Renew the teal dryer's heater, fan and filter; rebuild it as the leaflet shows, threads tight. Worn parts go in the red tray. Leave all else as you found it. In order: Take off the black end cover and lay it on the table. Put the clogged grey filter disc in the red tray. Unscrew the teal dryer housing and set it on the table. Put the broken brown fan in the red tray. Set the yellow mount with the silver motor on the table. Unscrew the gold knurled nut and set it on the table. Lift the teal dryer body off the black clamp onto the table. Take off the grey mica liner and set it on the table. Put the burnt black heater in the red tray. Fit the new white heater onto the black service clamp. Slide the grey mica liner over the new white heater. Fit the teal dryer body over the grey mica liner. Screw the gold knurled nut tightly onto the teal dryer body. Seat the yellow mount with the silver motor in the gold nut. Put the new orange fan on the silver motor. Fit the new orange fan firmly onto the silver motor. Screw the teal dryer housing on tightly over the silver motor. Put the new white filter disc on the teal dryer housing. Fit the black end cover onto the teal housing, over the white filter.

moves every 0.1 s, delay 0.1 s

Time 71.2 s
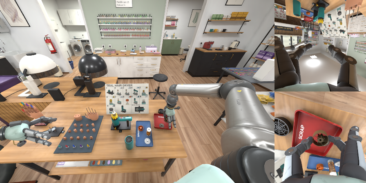C537 R562665375500600499534499406035t500473644i523584643m500526646r477578645e602555325 L386608321578535552444500583044t500531645i523399631m500470647r477399631e357561207 E476536

R501517499
R501517499
R500513499
R500507499
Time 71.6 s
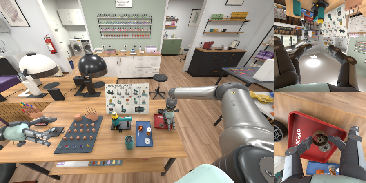C537 R562672375500600499534499406035t500473644i523584643m500526646r477578645e600558326 L386608321578535552444500583044t500531645i523399631m500470647r477399631e357561207 E476536

hold
hold
Rt500524491i500502499m500463483
Rt500501500i500501500m500499500
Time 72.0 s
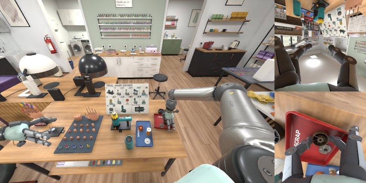C537 R562674375500600499534499406035t500473644i523584643m500526646r477578645e599559327 L386608321578535552444500583044t500531645i523399631m500470647r477399631e357561207 E476536

R500499499t500499500m500500501
hold
R500500499t500500499i500499500m500499500
Rt500499500i500501500m500500499r500502499
Rt500495500i500503498m500504499r500506497
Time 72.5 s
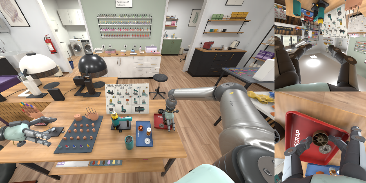C537 R562674375500600499534499406041t500470644i523584643m500528647r477578645e599559327 L386608321578535552444500583044t500531645i523399631m500470647r477399631e357561207 E476536

R500498499t500490501i500511493m500509500r500514492
R500490499t500484501i500511492m500513500r500516491
R500481499t500488500i500510493r500515490
R495475499t500494500m500506500r500511492
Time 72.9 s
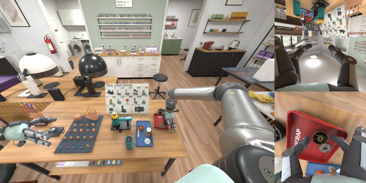C537 R562672374500600499534499406061t500460645i523593637m500538646r477593637e600559326 L386608321578535552444500583044t500531645i523399631m500470647r477399631e357561207 E476536

R487473499i500505496m500502500r500505496
R474472498500502500500i500504496
R462473497500503500500i500504496r500504497e482488512 Le500501503
R452473497500503500500e473486516
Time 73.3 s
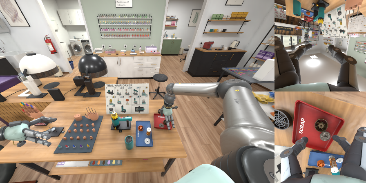C537 R553660374500600500532500405068t500457645i523597634m500542646r477600632e600555326 L386607321578535552444500583044t500531645i523399631m500470647r477399631e357561207 E476536

R449475496500504500500i500508493e469489517
R449476496500504500500r500502498 L500499499501500499500
R447476496500503500500i500506494
R447478496500503500500i500502498 L501499499500500500500
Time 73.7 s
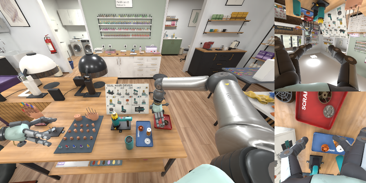C537 R535651373500600500527500404068t500457645i523601631m500542646r477601631e589550332 L386608321578534552444500583044t500531645i523399631m500470647r477399631e357561207 E476536

R447479496500504500500r500503497e457487514
R448480496500504500500i500503497e456481511
R447479496500504500500i500503497e453483509
R448480496500504500500e451484506
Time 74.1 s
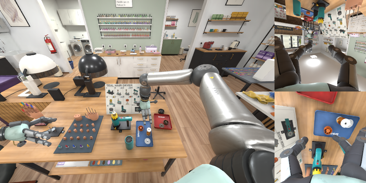C537 R508641371500600500521500402068t500457645i523601631m500542646r477601631e572544338 L386608321578534552444501583044t500531645i523399631m500470647r477399631e357561207 E476536

R447481496500504501500e450485503
R446481497501504501500
R448483496500504500500e448490497
R447483496500504500500e445488493
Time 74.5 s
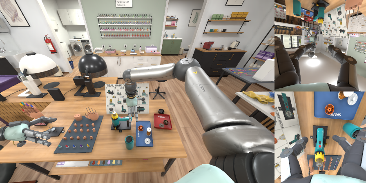C537 R485632369500600500515500401068t500457645i523601631m500542646r477601631e552537339 L386608321578534552444500583044t500531645i523399631m500470647r477399631e357561207 E476536

R446483497501503500500e444493490
R449486496500503500500e446500488
R453489496500504501500
R464496497
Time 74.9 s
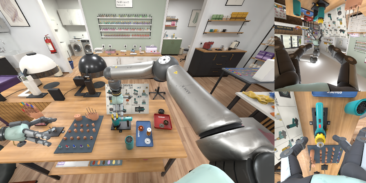C537 R462626367500600499510499401068t500457645i523601631m500542646r477601631e528534335 L386608321578534552444500583044t500531645i523399631m500470647r477399631e358561207 E476536

R476504498501502500500
R489513499
R497521499
R502525499
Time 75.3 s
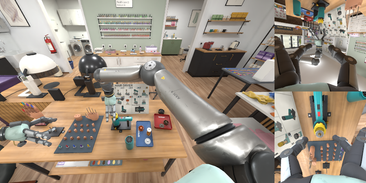C537 R452630367501600500507500400068t500457645i523601631m500542646r477601631e516538331 L386608321578534552444500583044t500531645i523399631m500470647r477399631e358561207 E476536

R503524499
R502523499
R502520499
R502511499
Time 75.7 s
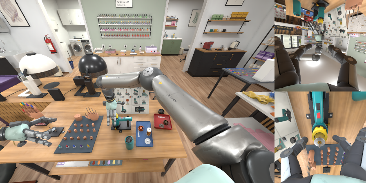C537 R452641366500600500507500400068t500457645i523601631m500542646r477601631e514544332 L386608321578534552444500583044t500531645i523399631m500470647r477399631e357561207 E476536

hold
hold
hold
hold
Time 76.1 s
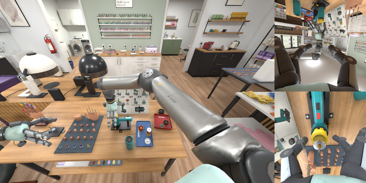C537 R452642367500600500507500400068t500457645i523601631m500542646r477601631e514546332 L386608321578534552444500583044t500531645i523399631m500470647r477399631e357561207 E476536

R502499499
R503499499
hold
hold
hold
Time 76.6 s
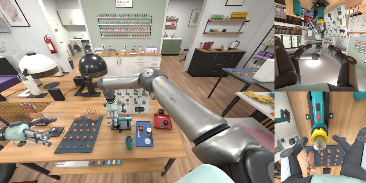C537 R453642367500600500507500400068t500457645i523601631m500542646r477601631e515546332 L386608321578534552444500583044t500531645i523399631m500470647r477399631e357561207 E476536

Rt500504500i500502498m500496500r500502498
Rt500507500m500493500
Rt500510500m500490500
Rt500512500m500489500
Rt500511500m500489500
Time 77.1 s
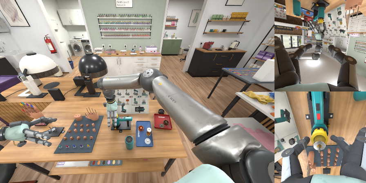C537 R453642367500600500507500400057t500462645i523600631m500536646r477600632e515546332 L386608321578534552444500583044t500531645i523399631m500470647r477399631e358561207 E476536

Rt500512498i500501499m500482496r500502499
Rt500528490i500499501m500460482r500499501
Rt500542478i500496503m500444461r500496503
R502494499t500544476i500494505m500443458r500494505
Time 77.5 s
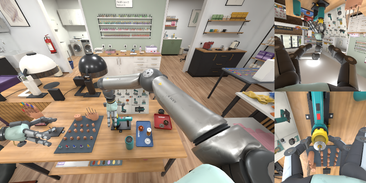C537 R453642367500600500507500400039t500470645i523599632m500526646r477600631e515546332 L386608321578534552444500583044t500531645i523399631m500470647r477399631e358561207 E476536

R502484500t500543477i500493505m500443459r500494505
R504477498t500540479i500493505m500445462r500494505
R509477496t500539481m500445464r500494504
R519482493500502500500t500538482i500494504m500446465
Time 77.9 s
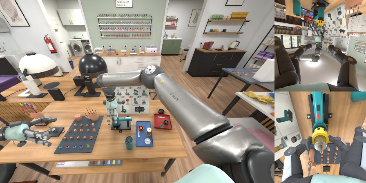C537 R453636366500600500507500400037t500472644i523591638m500527646r477593637e516543332 L386608321578534552444500583044t500531645i523399631m500470647r477399631e358561206 E476536

R532488489499503500500i500495503m500446466r500497502
R543494485499504500500t500537482m500447466r500495503e547491512
R551497483500505500500t500537483i500497501e552491510
R553499482500505500500i500497501m500447467
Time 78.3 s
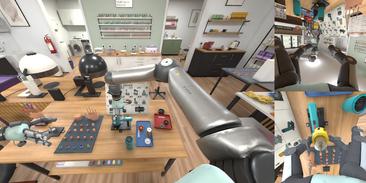C537 R468632361500600500502500400037t500472644i523586642m500527646r477587641e531537337 L386608321578534552444501583044t500531645i523399631m500470647r477399631e358561206 E476536

R552501481499505500500i500497502r500497501
R552502481499505500500i500495502
R551504482500504500500r500497501e546492496
R551507482500504500500t500536483i500498501r500496502e543491493
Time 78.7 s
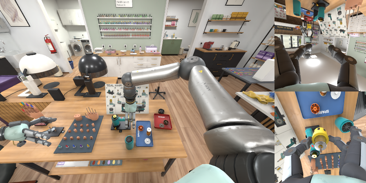C537 R490632354500600500495500400037t500472644i523581644m500527646r477583643e555536339 L386608321578534552444500583044t500531645i523399631m500470647r477399631e357561206 E476536

R551508482499505500500i500498501r500495502
R551510482499505500500
R551512482500505500500
R550516482500505499500
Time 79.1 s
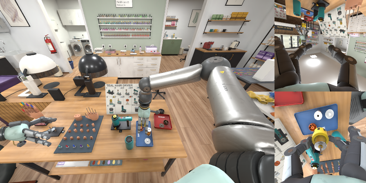C537 R511637347499600500488500401037t500472644i523578645m500527646r477578645e576535335 L386608321578534552444500583044t500531645i523399631m500470647r477399631e357561207 E476536

R549519482499504499500
R546522484499504500500
R544527484500504500500
R539532486500504500500
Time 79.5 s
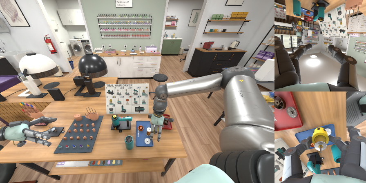C537 R532646340500600500481500402037t500472644i523578645m500527646r477578645e596542328 L386608321578534552444500583044t500531645i523399631m500470647r477399631e357561207 E476536

R532537488500503500500e524530485
R523538491500502499500e515529491
R513534495
R506527498
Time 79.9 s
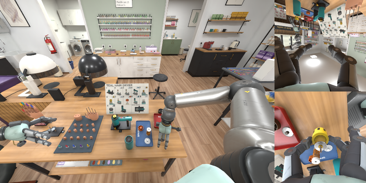C537 R544662336500600499477500403037t500472644i523578645m500527646r477578645e606554322 L386607321578534552444500583044t500531645i523399631m500470647r477399631e356561207 E476536

R502519498
R500511498
R500504499
hold
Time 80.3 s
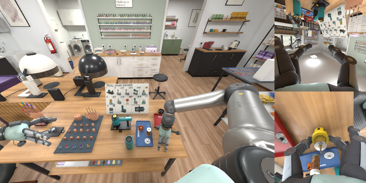C537 R545670336501600499477500403037t500472644i523578645m500527646r477578645e605557323 L386607321578534552444500583044t500531645i523399631m500470647r477399631e357561207 E476536

hold
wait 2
R499500500
hold
hold
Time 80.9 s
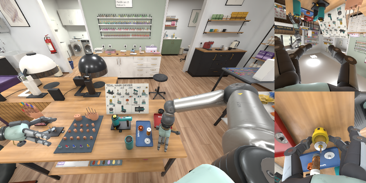C537 R544670336500600500477500403037t500472644i523578645m500527646r477578645e605558323 L386607321578534552444500583044t500531645i523399631m500470647r477399631e357561207 E476536

hold
R500499499t500520494m500469488
Rt500499500m500499500
Rm500500501
Rm500500499
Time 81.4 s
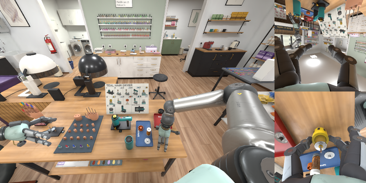C537 R544670336500600500477500403039t500471644i523578645m500528646r477578645e605558323 L386607321578534552444500583044t500531645i523399631m500470647r477399631e357561207 E476536

Rt500500499m500500499
hold
Rt500496500i500502499m500504500r500502499
R500498499t500492501i500513493m500508500r500512494
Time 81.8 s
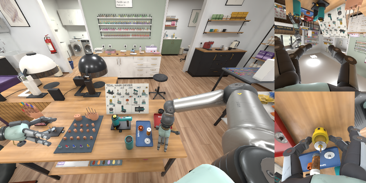C537 R544670336500600500477500403044t500469643i523578645m500530646r477578645e605558323 L386607321578534552444500583044t500531645i523399631m500470647r477399631e357561207 E476536

R500491499t500491501i500514492r500517491
R501482500t500495501i500514492m500504500
R501474500i500513491r500513491
R500469499i500510492m500500501
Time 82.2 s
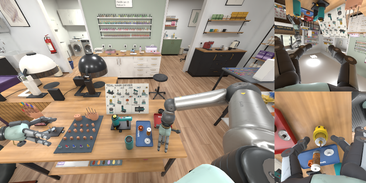C537 R544665336500600500477500403058t500462644i523594637m500537646r477594636e606556322 L386607321578534552444500583044t500531645i523399631m500470647r477399631e357561207 E476536

R499468500500501500500r500506495
R495470501500504500500i500504496r500504496
R484474506500514500500e487487510
R471479510500525500500i500504496r500502498e474485520
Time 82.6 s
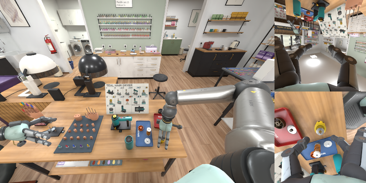C537 R542652337500600500472500404058t500461645i523598633m500537647r477600631e608552320 L386607321578534552444500583044t500531645i523399631m500470647r477399631e357561207 E476536

R459482514500535500500r500504496
R452484516500541500500r500504496
R450486517500544499500e452488526
R449488517501546500500e446485523
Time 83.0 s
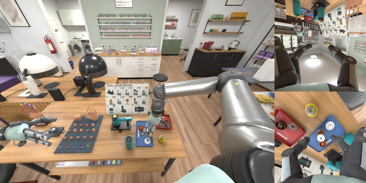C537 R524644343500600500427499432058t500461645i523598633m500537647r477600632e595547329 L386608321578534552444501583044t500531645i523399631m500470647r477399631e357561207 E476536

R449489517501546500500i500504496e447488519
R448490517501546500500e445486515
R449492518501546500500e445491511
R448492518501546500500e446494508
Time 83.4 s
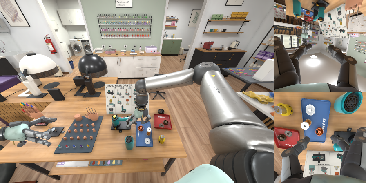C537 R501640350500600500400500493058t500461645i523597634m500537647r477599632e571541338 L386608321578534552444500583044t500531645i523399631m500470647r477399631e357561207 E476536

R450493517500546500500e446495504
R450494518501546501500i500504496e448502502
R450495517501546500500e446504498
R449495517501546500500e442504494
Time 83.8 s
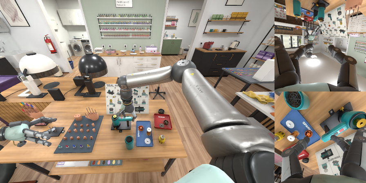C537 R479637358500600499419501558058t500461645i523597634m500537647r477599632e549540340 L386608321578534552444500583044t500531645i523399631m500470647r477399631e357561207 E476536

R450497517502544500500e444510491
R453499516502542501500e445516488
R463503513501535501500i500504497e451516486
R474505510501525500500
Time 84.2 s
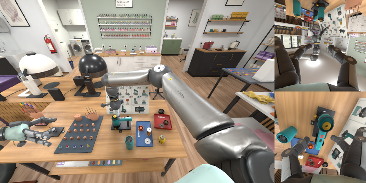C537 R458637365500600500470500595058t500461645i523597634m500537647r477599632e525543336 L386608321578534552444500583044t500531645i523399631m500470647r477399631e358561207 E476536

R488503505501513500500
R497500501501504501500i500504496
hold
Ri500504497
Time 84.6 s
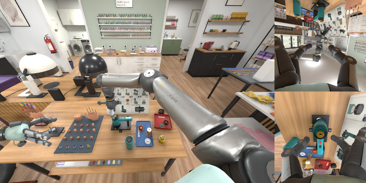C537 R452638367500600500487500599058t500461645i523600632m500537647r477599632e515547332 L387608321578534552444500583044t500531645i523399631m500470647r477399631e358561207 E476536

R502500499500500500500i500503498
Ri500504497
R502503499t500503500i500501499m500496500r500503497
R503509499t500505500m500495500
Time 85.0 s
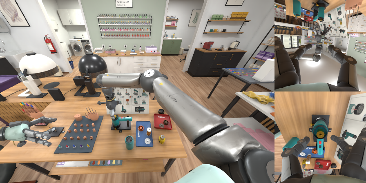C537 R452638367500600500487500599058t500461645i523602630m500537647r477599632e515547332 L386608321578534552444500583044t500531645i523399631m500470647r477399631e358561207 E476536

R503514500m500495500
R503514500t500505500m500494500
R502511499t500505500r500504496
Rm500493498
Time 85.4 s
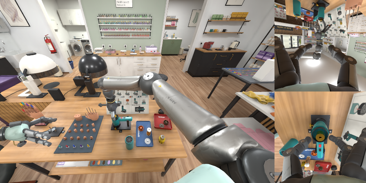C537 R453644367500600500487500599047t500466645i523602629m500530647r477598633e515550333 L386608321578534552444500583044t500531645i523399631m500470647r477399631e357561207 E476536

Rt500517496i500497503m500475492r500502498
Rt500502500i500500499m500501500r500504496
Ri500501499r500504496
Rm500512503r500504496
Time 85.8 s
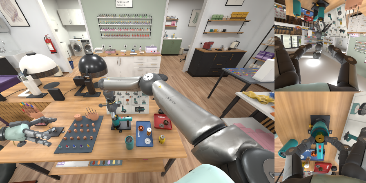C537 R452645367500600500487500599029t500475644i523601631m500521645r477597634e515551333 L386608321578534552444500583044t500531645i523399631m500470647r477399631e357561207 E476536

Rm500505501
R503499498
hold
hold
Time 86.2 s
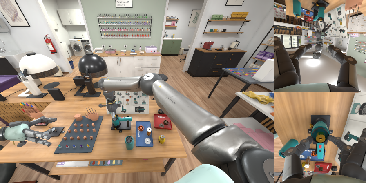C537 R453645367500600500487500599041t500471645i523603629m500529647r477597634e515551333 L386608321578534552444500583044t500531645i523399631m500470647r477399631e358561207 E476536

Rr500504497
hold
Rt500501500m500498500r500505495
Rt500505500m500495500
Rt500508500m500491500
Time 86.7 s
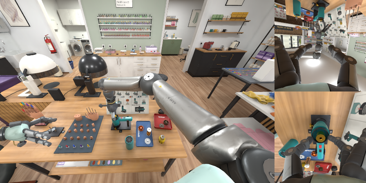C537 R453645367500600500487500599041t500471645i523603629m500529647r477599632e515551333 L386608321578534552444500583044t500531645i523399631m500470647r477399631e357561207 E476536

Rt500511500m500489500
Rt500511500m500500499
Rt500500499i500499501m500496498
Rt500501498i500496503m500490496r500503498
